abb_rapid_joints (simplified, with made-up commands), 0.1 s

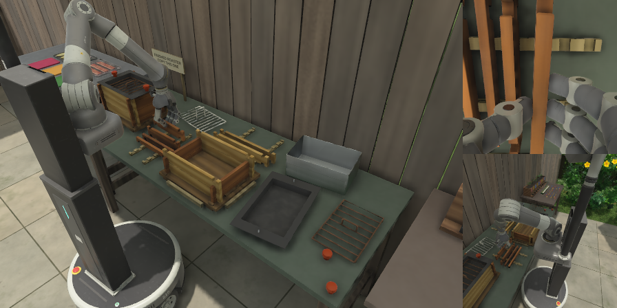R joints -50 52 -55 126 58 50 -60, 480 17 118, 1 0 -100, 99 -15 1, 9, tips 0 -18 175, 30 15 178, 0 15 178, -30 15 178. Torso joints 827. Base. Camera -533 -1165 1016, 64 49 -59, 58 -81 -4
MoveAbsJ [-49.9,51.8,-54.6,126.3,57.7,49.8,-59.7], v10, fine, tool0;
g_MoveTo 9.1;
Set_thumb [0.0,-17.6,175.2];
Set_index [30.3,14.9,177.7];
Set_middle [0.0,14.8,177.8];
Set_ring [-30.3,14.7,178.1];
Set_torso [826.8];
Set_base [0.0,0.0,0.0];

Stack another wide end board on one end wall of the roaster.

MoveAbsJ [-52.6,47.7,-61.6,127.9,50.3,53.7,-54.7], v300, fine, tool0;
g_MoveTo 0.0;
Set_thumb [0.0,8.8,161.3];
Set_index [30.3,1.6,172.0];
Set_middle [0.0,-0.1,172.0];
Set_ring [-30.3,-0.8,171.3];
